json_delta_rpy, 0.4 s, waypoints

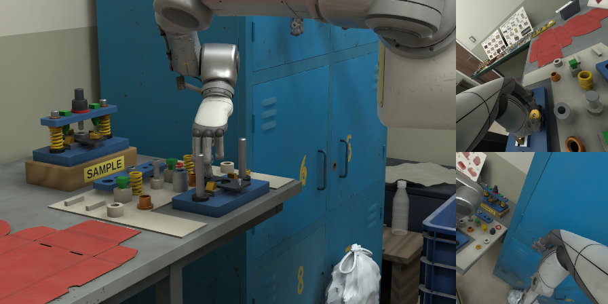R 287 -455 312, -11 12 -99, 94 -31 -14, 104, tips 9 -10 133, 25 112 135, 7 113 135, -11 113 131. L 472 -113 52, 0 0 -100, 9 -100 0, 15, tips 16 -35 134, 26 -67 135, 6 -64 134, -11 -47 60. Camera 89 1317 466, 22 -94 -25, -97 -23 -1

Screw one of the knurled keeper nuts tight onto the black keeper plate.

{"right": {"position": {"x": 0.2, "y": -0.1, "z": 0.5}}, "left": {"position": {"x": 0.6, "y": 1.1, "z": 1.4}, "rotation": {"roll": 0.3, "pitch": 0.0, "yaw": -19.4}, "grip": 0.00, "thumb": {"thumb_x": 2.9, "thumb_y": -31.1, "thumb_z": -13.0}, "index": {"index_x": -3.6, "index_y": 17.4, "index_z": -6.6}, "middle": {"middle_x": 0.0, "middle_y": 10.1, "middle_z": -5.0}, "ring": {"ring_x": 0.0, "ring_y": 0.6, "ring_z": 0.1}}}
